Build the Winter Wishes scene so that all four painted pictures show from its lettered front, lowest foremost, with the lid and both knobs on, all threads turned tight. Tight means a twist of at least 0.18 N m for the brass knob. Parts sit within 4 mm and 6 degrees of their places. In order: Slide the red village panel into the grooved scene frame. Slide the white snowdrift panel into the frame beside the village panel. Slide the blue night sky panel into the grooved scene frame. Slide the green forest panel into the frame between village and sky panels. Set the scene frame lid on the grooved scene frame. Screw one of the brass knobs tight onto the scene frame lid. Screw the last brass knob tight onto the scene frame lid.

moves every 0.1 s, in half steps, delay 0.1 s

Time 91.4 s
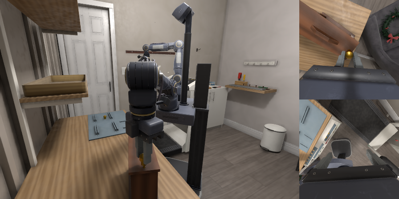C514 R489518610500600500535500594110e568456607 L498563335500600500563500422025e496502413

L502510502
hold
hold
L502502502500544502500
L502502502500588502500
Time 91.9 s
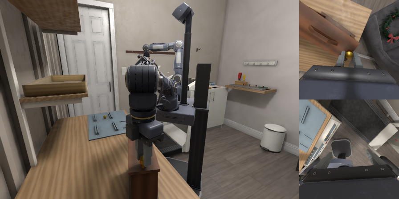C514 R489518610500600500535500594110e567456607 L498564335500600500561500421025e496502413

L502502502500608500500
L502502502500608500500
L502502502500610500500e504498498
L502502502500610500500
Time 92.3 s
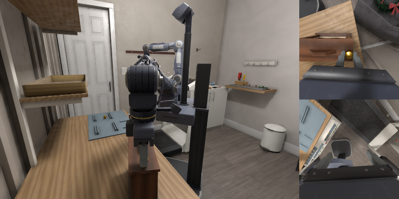C514 R489518610500600500535500594110e567456607 L498564335500600500488500401025e497500413

L502502502500610500500
L502502502500610500500
L502502502500608500500
L502502502500610500500
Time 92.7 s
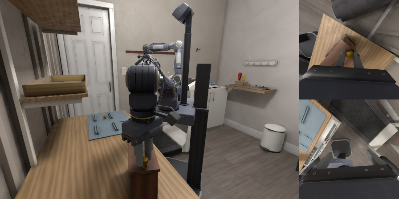C514 R489518610500600500535500594110e567456607 L498564335500600500420500439025e499499413

L502502500500610500500
L502502500500610500500
L502502500500610502500e504500500
L502502500500608502500
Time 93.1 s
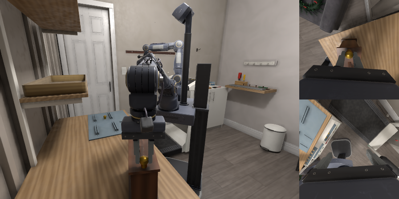C514 R489518610500600500535500594110e568456607 L498564335500600500401500515025e501498413

L502502500500610500500
L500502500498612500500
L500502500498608502500
L500502500500608502500
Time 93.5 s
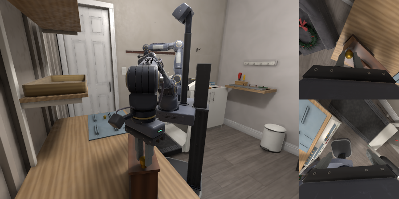C514 R489518610500600500535500594110e567456607 L498564335500600500441500581025e502497413

L500502500500610500500
L500502500500610500500
L500502500500612502500
L500502500500612502500
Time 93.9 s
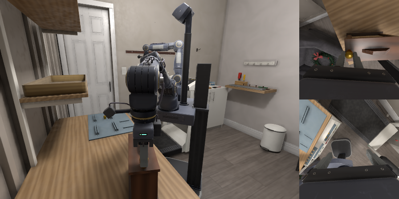C514 R489518610500600500535500594110e567456607 L498564335500600500517500599025e505496412

L500502500498610500500
L500502502498610502500
L500502502500610502500
L500502502500602502510
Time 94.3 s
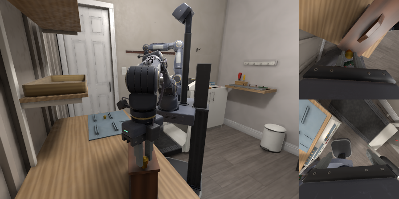C514 R489518610500600500535500594110e567456607 L498565335500600500582500557025e507495412

L500502502500568502509
hold
hold
hold
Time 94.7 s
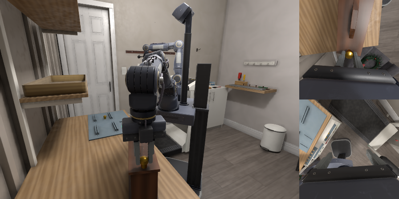C514 R489518610500600500535500594110e567456607 L498565335500600500598500520034e508495412

hold
L502498502500494500500
L502498500500458500500
L502498500500418500500
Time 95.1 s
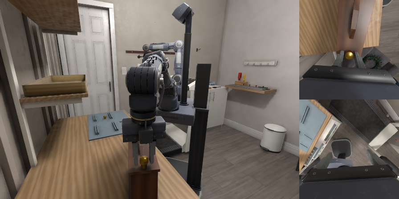C514 R489518610500600500535500594110e568456607 L498565335500600500597500525034e508495412

L502498502500398500500e484504503
L502498504500398500500
L502498502500396500500
L502498502500394500500
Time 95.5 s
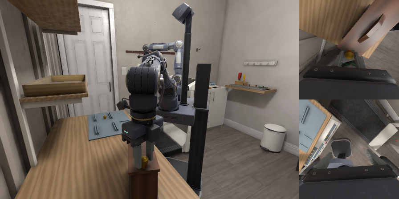C514 R489518610500600500535500594110e568456607 L498565335500600500555500583034e505496413

L502498502502394500500
L502498502502396500500
L502498502500396500500
L502498502500396500500
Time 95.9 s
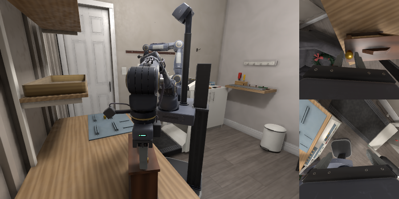C514 R489518610500600500535500594110e568456607 L498565335500600500480500598034e503497413

L502498500500396500500
L502498500500396500500
L500498502500396500500
L502498502500398500500
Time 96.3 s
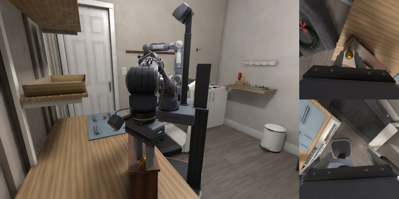C514 R489518610500600500535500594110e568456607 L498565335500600500417500556034e501497413

L502498502500396500500
L502498502500394502500e486510497
L502498502502394502500
L502498502502394500500
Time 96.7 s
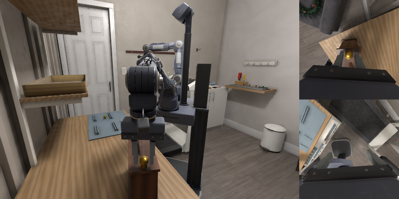C514 R489518610500600500535500594110e568456607 L498565335500600500402500483034e499499413

L502498500500396500500
L502498502500394500500
L502498502500396500500
L502498502500394500500
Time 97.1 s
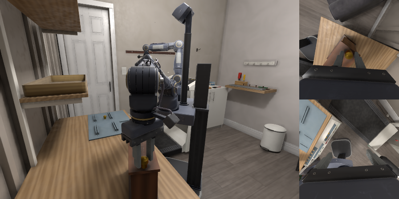C514 R489518610500600500535500594110e568456607 L498565335500600500442500419034e498500413

L500498502500396500500
L502498502500396500500
L502498502500396500500
L502498502500396500500
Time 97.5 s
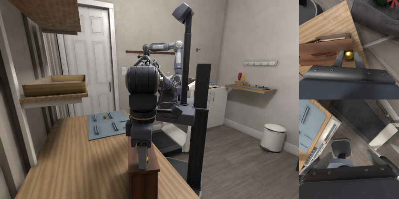C514 R489518610500600500535500594110e568456607 L498565335500600500515500401034e496501413

L502498502500394500500
L502498500500402500500
L502498500500438500500
L502498502500476500500e494508500
